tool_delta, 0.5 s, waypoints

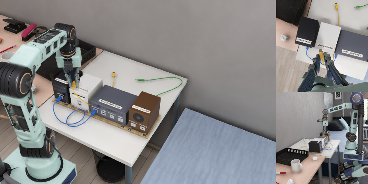R -256 874 1039, 0 99 14, 100 -1 7, 16. Base. Camera 1815, 2 66 75, 100 -4 0

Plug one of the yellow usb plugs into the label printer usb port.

R459473571495498545493
